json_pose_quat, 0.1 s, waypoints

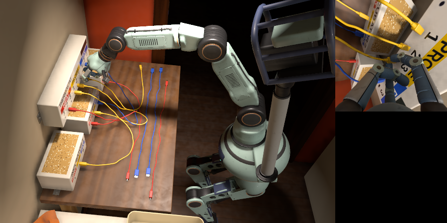R 663 -45 198, 55 -1 -84, 84 -3 55, 17, tips 0 28 101, 11 0 142, -11 0 142. Base. Camera 346 938 1129, -2 -67 -74, -100 -5 7
{"arm": {"position": [0.663, -0.045, 0.198], "rotation": [0.201, 0.689, 0.666, 0.203], "gripper": 0.017, "thumb": [0.000, 0.028, 0.101], "index": [0.011, 0.000, 0.142], "middle": [-0.011, 0.000, 0.142]}, "base": [0.000, 0.000, 0.000]}

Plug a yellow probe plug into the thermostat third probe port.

{"arm": {"position": [0.666, -0.046, 0.198], "rotation": [0.202, 0.689, 0.666, 0.203], "gripper": 0.019, "thumb": [0.000, 0.028, 0.103], "index": [-0.012, -0.001, 0.128], "middle": [0.012, -0.002, 0.128]}}
